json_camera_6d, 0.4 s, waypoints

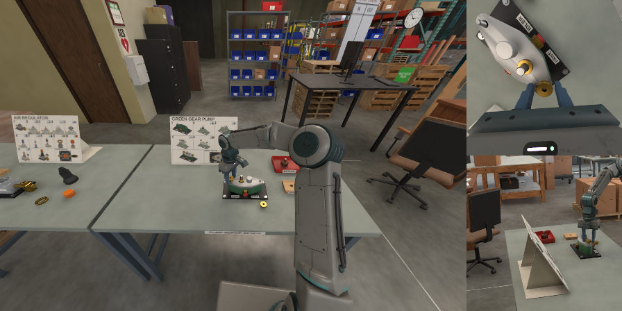R -13 113 778, 3 79 61, -62 50 -61, 41. Camera 649, 0 -80 -60
{"arm": {"position": [-0.013, 0.113, 0.778], "rotation": [0.788, 0.362, -0.498, -0.615, 0.496, -0.613], "gripper": 0.041}}

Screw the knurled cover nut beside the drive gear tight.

{"arm": {"position": [-0.013, 0.114, 0.778], "rotation": [0.969, -0.171, 0.180, 0.246, 0.587, -0.771], "gripper": 0.041}}
